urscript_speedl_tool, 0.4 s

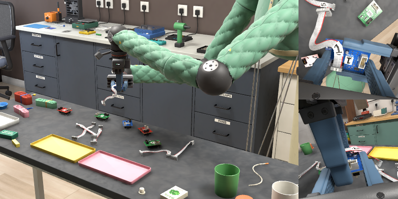R -131 562 1715, -2 0 -100, -100 0 2, 39. L -126 552 1719, -1 100 0, 1 0 100, 59. Camera 1521, 0 34 94, 100 0 0

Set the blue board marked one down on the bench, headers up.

speedl(in_tool([0.000, 0.000, 0.000, 0.00, 0.00, 0.00]), a=5) # right
rq_move(125) # right
speedl(in_tool([0.000, 0.000, 0.000, 0.00, 0.00, 0.00]), a=5) # left
rq_move(142) # left
